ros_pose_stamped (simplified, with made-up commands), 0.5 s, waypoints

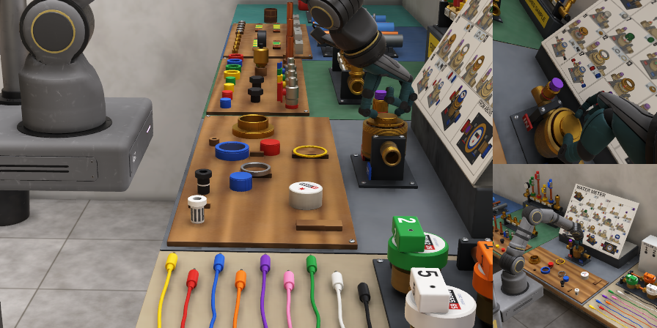R 574 -5 912, -2 3 -100, 94 34 -1, 20, tips 13 16 91, 14 60 92, 5 38 53. Base. Camera 389 -1261 1264, -3 95 -32, 100 3 0
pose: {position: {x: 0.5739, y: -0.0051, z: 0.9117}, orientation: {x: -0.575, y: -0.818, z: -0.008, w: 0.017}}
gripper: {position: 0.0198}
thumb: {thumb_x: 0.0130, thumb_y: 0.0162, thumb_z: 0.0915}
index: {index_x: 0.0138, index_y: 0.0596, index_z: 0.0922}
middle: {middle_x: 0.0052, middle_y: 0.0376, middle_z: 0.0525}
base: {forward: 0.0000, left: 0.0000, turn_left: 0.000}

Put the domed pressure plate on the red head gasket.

pose: {position: {x: 0.5739, y: -0.0053, z: 0.9048}, orientation: {x: -0.575, y: -0.818, z: -0.009, w: 0.019}}
gripper: {position: 0.0232}
thumb: {thumb_x: 0.0131, thumb_y: 0.0136, thumb_z: 0.0916}
index: {index_x: 0.0139, index_y: 0.0622, index_z: 0.0924}
middle: {middle_x: 0.0052, middle_y: 0.0377, middle_z: 0.0525}
